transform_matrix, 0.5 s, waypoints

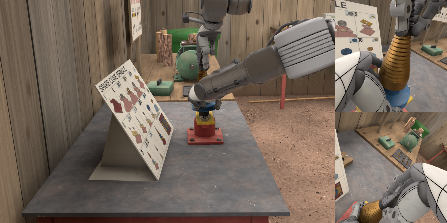R 614 -81 253, -1 -1 -100, 11 -99 1, 11, tips 16 33 133, 28 67 136, 6 54 132, -11 47 60. L 607 -74 123, -22 -69 -69, -93 36 -6, 42, tips 13 -15 133, 26 -97 135, 7 -49 67, -11 -47 60. Base. Camera 666 1177 474, 6 -96 -29, -100 -5 -3
right matrix: 0.994 0.109 -0.009 0.614 0.109 -0.994 -0.011 -0.081 -0.010 0.010 -1.000 0.253; gripper: 0.011; thumb: 0.016 0.033 0.133; index: 0.028 0.067 0.136; middle: 0.006 0.054 0.132; ring: -0.011 0.047 0.060
left matrix: -0.289 -0.933 -0.216 0.607 -0.635 0.356 -0.686 -0.074 0.717 -0.061 -0.695 0.123; gripper: 0.042; thumb: 0.013 -0.015 0.133; index: 0.026 -0.097 0.135; middle: 0.007 -0.049 0.067; ring: -0.011 -0.047 0.060
base: 0.000 0.000 0.000

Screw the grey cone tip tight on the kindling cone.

right matrix: 0.994 0.108 -0.008 0.615 0.108 -0.994 -0.009 -0.081 -0.009 0.008 -1.000 0.253; gripper: 0.026; thumb: 0.014 0.025 0.133; index: 0.027 0.075 0.136; middle: 0.006 0.069 0.134; ring: -0.011 0.046 0.063
left matrix: -0.288 -0.933 -0.216 0.607 -0.634 0.355 -0.687 -0.074 0.717 -0.061 -0.694 0.123; gripper: 0.027; thumb: 0.005 -0.062 0.117; index: 0.022 -0.037 0.117
